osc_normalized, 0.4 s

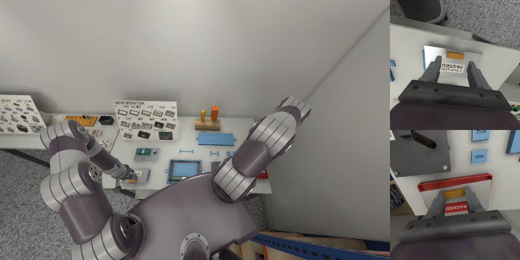R 165 -488 70, 0 2 -100, 93 -37 -1, 47. L 367 232 67, 1 0 -100, 44 90 0, 62. Base. Camera 6 -32 928, 50 -23 -84, -41 -91 0

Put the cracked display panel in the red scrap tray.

[-0.032, -0.050, -0.049, 0.000, -0.003, -0.051, 0.21, 0.000, 0.001, 0.004, 0.000, 0.000, 0.000, -0.32, 0.000, 0.000, 0.000]
